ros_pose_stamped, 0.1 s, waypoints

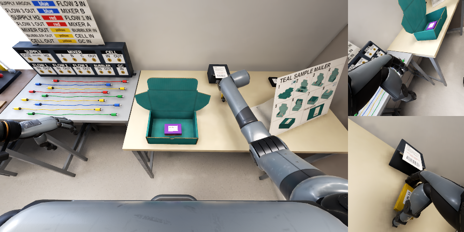R 722 -312 876, 0 0 -100, 96 -27 0, 96, tips 16 -13 122, 29 106 123, 6 107 125, -18 107 121. L 351 430 999, 0 0 -100, -83 56 0, 64, tips 17 -6 124, 27 -87 125, 6 -87 125, -16 -88 121. Base. Head 0 55. Camera 122 0 1483, 57 0 -82, 0 -100 0
right_pose: {position: {x: 0.7216, y: -0.3117, z: 0.8756}, orientation: {x: 0.797, y: 0.603, z: 0.000, w: 0.001}}
right_gripper: {position: 0.0960}
right_thumb: {thumb_x: 0.0165, thumb_y: -0.0133, thumb_z: 0.1215}
right_index: {index_x: 0.0290, index_y: 0.1057, index_z: 0.1230}
right_middle: {middle_x: 0.0056, middle_y: 0.1071, middle_z: 0.1246}
right_ring: {ring_x: -0.0180, ring_y: 0.1070, ring_z: 0.1211}
left_pose: {position: {x: 0.3512, y: 0.4305, z: 0.9992}, orientation: {x: 0.470, y: -0.883, z: 0.001, w: 0.003}}
left_gripper: {position: 0.0644}
left_thumb: {thumb_x: 0.0167, thumb_y: -0.0064, thumb_z: 0.1239}
left_index: {index_x: 0.0272, index_y: -0.0872, index_z: 0.1250}
left_middle: {middle_x: 0.0056, middle_y: -0.0873, middle_z: 0.1247}
left_ring: {ring_x: -0.0163, ring_y: -0.0878, ring_z: 0.1205}
base: {forward: 0.0000, left: 0.0000, turn_left: 0.000}
head: {pan: 0.002, tilt: 0.961}

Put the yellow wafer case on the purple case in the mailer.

right_pose: {position: {x: 0.7214, y: -0.3110, z: 0.8751}, orientation: {x: 0.793, y: 0.609, z: -0.004, w: -0.002}}
right_gripper: {position: 0.0916}
right_thumb: {thumb_x: 0.0165, thumb_y: -0.0023, thumb_z: 0.1235}
right_index: {index_x: 0.0280, index_y: 0.0957, index_z: 0.1250}
right_middle: {middle_x: 0.0056, middle_y: 0.1031, middle_z: 0.1246}
right_ring: {ring_x: -0.0180, ring_y: 0.1030, ring_z: 0.1211}
left_pose: {position: {x: 0.3512, y: 0.4308, z: 0.9999}, orientation: {x: 0.470, y: -0.883, z: 0.000, w: 0.002}}
left_gripper: {position: 0.0648}
left_thumb: {thumb_x: 0.0168, thumb_y: -0.0060, thumb_z: 0.1239}
left_index: {index_x: 0.0271, index_y: -0.0871, index_z: 0.1250}
left_middle: {middle_x: 0.0056, middle_y: -0.0882, middle_z: 0.1247}
left_ring: {ring_x: -0.0167, ring_y: -0.0876, ring_z: 0.1205}
base: {forward: 0.0006, left: 0.0000, turn_left: -0.001}
head: {pan: 0.013, tilt: 0.959}
